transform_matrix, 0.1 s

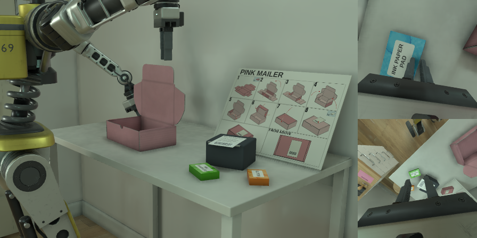R 305 -260 1127, 0 0 -100, 30 95 0, 34. L 525 302 822, 35 -25 -90, -91 -33 -26, 15. Base. Camera -233 -1221 1172, 51 84 -19, 86 -52 0
right matrix: -0.954 0.299 0.002 0.305 0.299 0.954 -0.001 -0.260 -0.002 -0.001 -1.000 1.127; gripper: 0.034
left matrix: 0.231 -0.908 0.349 0.525 -0.911 -0.328 -0.251 0.302 0.343 -0.259 -0.903 0.822; gripper: 0.015
base: 0.000 0.000 0.000

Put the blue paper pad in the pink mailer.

right matrix: -0.954 0.299 0.001 0.306 0.299 0.954 -0.002 -0.260 -0.002 -0.001 -1.000 1.127
left matrix: 0.232 -0.918 0.322 0.522 -0.915 -0.319 -0.249 0.304 0.331 -0.237 -0.913 0.845; gripper: 0.049
